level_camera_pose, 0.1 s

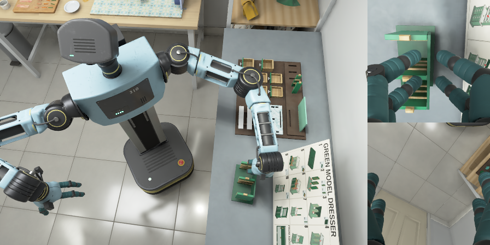R -494 923 147, 0 100 0, 89 0 46, 112, tips 19 -66 131, 19 66 131, -19 66 131, -19 -66 131. L 226 1099 280, 1 99 14, 98 2 -21, 17, tips 19 16 131, 19 -16 131, -19 -16 131, -19 17 131. Base. Camera 1261, -7 91 42, 100 7 0
R377731287500600500589500546112t500500500i500500500m500500500r500500500 L556775320501599514598502479017t500500500i500500500m500500500r500500500 B500500500

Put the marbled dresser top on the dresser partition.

L559775325501599513598501480047t500519500i500481500m500481500r500519500
